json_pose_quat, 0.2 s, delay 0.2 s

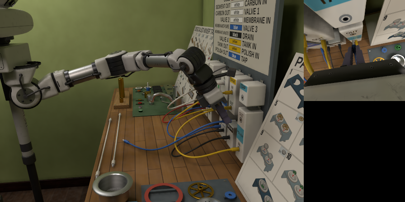R 931 -205 186, 50 0 -86, 1 -100 0, 11. Base. Camera 659 -950 505, 5 95 -31, 100 -6 -4
{"arm": {"position": [0.931, -0.205, 0.186], "rotation": [0.000, 0.965, 0.003, 0.261], "gripper": 0.011}, "base": [0.000, 0.000, 0.000]}

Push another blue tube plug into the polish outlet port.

{"arm": {"position": [0.939, -0.209, 0.189], "rotation": [0.000, 0.966, 0.003, 0.260], "gripper": 0.000}}
